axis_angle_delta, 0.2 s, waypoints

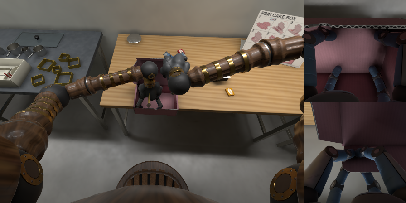R 676 -75 264, 89 0 -46, 32 71 63, 8, tips 0 -13 177, 14 -2 177, -2 15 177, -15 2 178. L 567 38 21, 0 0 -100, -71 70 -1, 120, tips 0 70 179, 70 0 179, 0 -70 179, -69 0 179. Base. Camera 100 4 810, 51 2 -86, 5 -100 0

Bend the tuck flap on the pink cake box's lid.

right position: -2.9 -0.1 3.2; rotation: -0.01 1.00 0.00 12.6; gripper: 2.0; thumb: 0.0 -0.9 0.0; index: 0.9 0.1 0.0; middle: 0.2 0.9 0.0; ring: -0.8 -0.1 -0.1
left position: 0.0 0.0 -1.4; rotation: 0.57 0.79 -0.22 0.5; gripper: 12.0; thumb: 0.0 0.0 0.0; index: 0.1 -0.2 0.1; middle: 0.1 0.0 0.0; ring: -0.7 -0.4 0.2
base: 0.0 0.0 0.0
